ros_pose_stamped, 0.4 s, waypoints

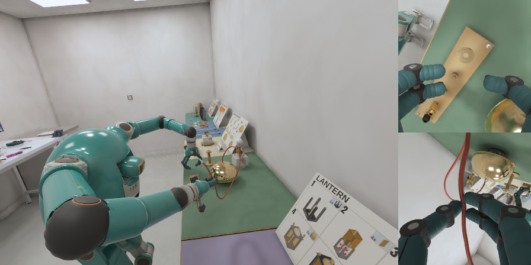R 496 -75 208, 55 78 -30, -82 42 -40, 2, tips 0 -11 147, 12 7 148, -12 8 148. L 405 286 89, -5 -3 -100, 86 50 -6, 41, tips 0 29 130, 12 -28 130, -12 -29 131. Base. Camera 453 -738 643, 1 95 -30, 99 -5 -10
right_pose: {position: {x: 0.4964, y: -0.0752, z: 0.2077}, orientation: {x: -0.517, y: 0.617, z: 0.156, w: 0.572}}
right_gripper: {position: 0.0015}
right_thumb: {thumb_x: 0.0000, thumb_y: -0.0110, thumb_z: 0.1472}
right_index: {index_x: 0.0115, index_y: 0.0071, index_z: 0.1476}
right_middle: {middle_x: -0.0115, middle_y: 0.0082, middle_z: 0.1481}
left_pose: {position: {x: 0.4055, y: 0.2863, z: 0.0886}, orientation: {x: -0.499, y: -0.866, z: 0.027, w: 0.013}}
left_gripper: {position: 0.0407}
left_thumb: {thumb_x: 0.0000, thumb_y: 0.0293, thumb_z: 0.1296}
left_index: {index_x: 0.0115, index_y: -0.0284, index_z: 0.1304}
left_middle: {middle_x: -0.0115, middle_y: -0.0286, middle_z: 0.1308}
base: {forward: 0.0000, left: 0.0000, turn_left: 0.000}

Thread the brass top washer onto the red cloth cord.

right_pose: {position: {x: 0.4960, y: -0.0758, z: 0.2038}, orientation: {x: -0.519, y: 0.618, z: 0.155, w: 0.570}}
right_gripper: {position: 0.0000}
right_thumb: {thumb_x: 0.0000, thumb_y: -0.0015, thumb_z: 0.1434}
right_index: {index_x: 0.0115, index_y: 0.0009, index_z: 0.1451}
right_middle: {middle_x: -0.0115, middle_y: 0.0016, middle_z: 0.1453}
left_pose: {position: {x: 0.4043, y: 0.2864, z: 0.0472}, orientation: {x: -0.497, y: -0.867, z: 0.028, w: 0.016}}
left_gripper: {position: 0.0409}
left_thumb: {thumb_x: 0.0000, thumb_y: 0.0295, thumb_z: 0.1301}
left_index: {index_x: 0.0115, index_y: -0.0284, index_z: 0.1312}
left_middle: {middle_x: -0.0115, middle_y: -0.0281, middle_z: 0.1310}
base: {forward: -0.0002, left: 0.0003, turn_left: 0.000}
